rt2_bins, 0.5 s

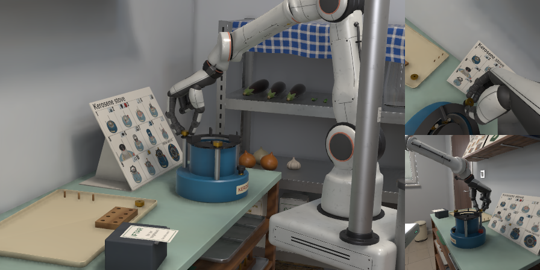R 638 32 193, 2 -5 -100, 93 38 0, 18, tips 21 46 176, 34 86 178, 9 85 178, -14 61 80, -31 59 72. Base. Camera -789 1433 607, 68 -70 -21, -72 -70 2

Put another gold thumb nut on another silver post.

0 129 127 126 140 132 128 211 128 119 130 129 133 129 128 133 129 128 128 128 128 128 128 128 128 128
